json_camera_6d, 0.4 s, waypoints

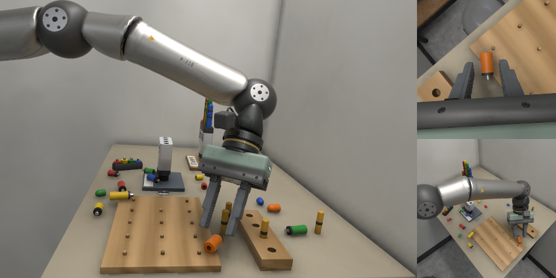R 16 135 496, -30 91 -27, -90 -17 41, 34. Base. Camera 281, 10 -97 -20
{"arm": {"position": [0.016, 0.135, 0.496], "rotation": [-0.330, -0.366, -0.870, -0.895, -0.171, 0.412], "gripper": 0.034}, "base": [0.000, 0.000, 0.000]}

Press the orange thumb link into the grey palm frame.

{"arm": {"position": [0.010, 0.156, 0.493], "rotation": [-0.330, -0.366, -0.870, -0.895, -0.171, 0.411], "gripper": 0.034}, "base": [0.000, 0.000, 0.000]}
